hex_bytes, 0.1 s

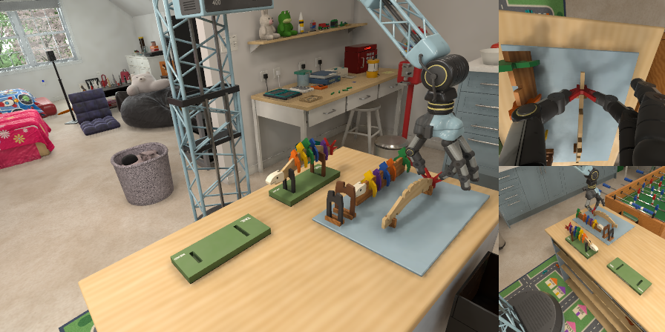R 489 464 803, 3 100 -3, 64 -5 -76, 34, tips 0 -30 175, 30 95 176, 0 28 177, -30 95 176. Camera 542, -4 44 90, 99 10 0

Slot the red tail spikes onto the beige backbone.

801800800800800800C3C800800800800800800800800800800800800
